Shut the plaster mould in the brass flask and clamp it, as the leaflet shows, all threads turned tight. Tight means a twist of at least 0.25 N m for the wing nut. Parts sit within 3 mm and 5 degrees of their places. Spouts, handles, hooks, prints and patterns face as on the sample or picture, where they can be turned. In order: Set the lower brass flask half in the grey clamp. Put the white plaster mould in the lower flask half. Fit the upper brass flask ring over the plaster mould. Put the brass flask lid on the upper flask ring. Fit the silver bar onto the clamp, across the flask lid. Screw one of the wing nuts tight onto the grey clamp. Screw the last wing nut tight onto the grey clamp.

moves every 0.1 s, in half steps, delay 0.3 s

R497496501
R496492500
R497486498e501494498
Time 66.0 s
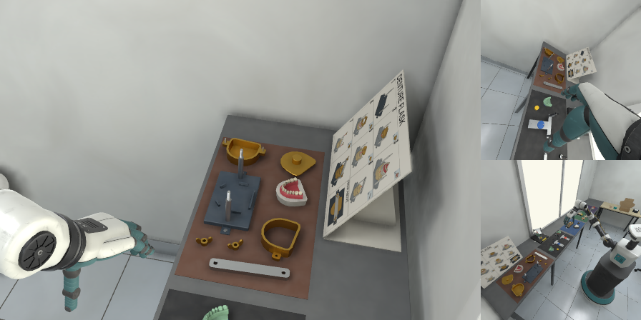C542 R451656357500600500552500586096t515488623i521606624m504606625r487607622l472604602e388658301

R495476497e502484497
R495464497501500498500e502472494
R495456497e499460494
R497450498e494446494
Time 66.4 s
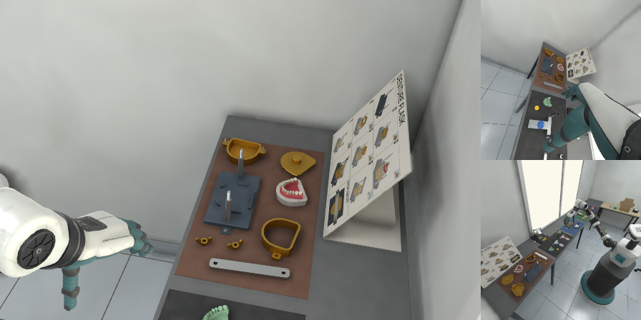C542 R451655357500600500552500586096t515488623i521606624m504606625r487607622l472604602e387656301

R497442501e488430497
R497440501e487424499
R497444501e491434496
R497452501e498448496
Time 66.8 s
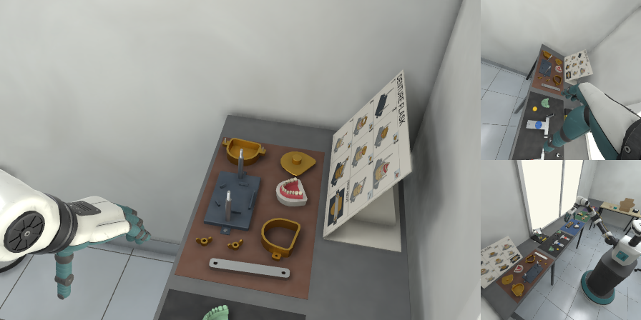C542 R450646356500600501552499586096t515488623i521606624m504606625r487607622l472604602e386647300

R499454502e498452496
R499452502e498448496
R498450503e498446496
R498450503e498446496
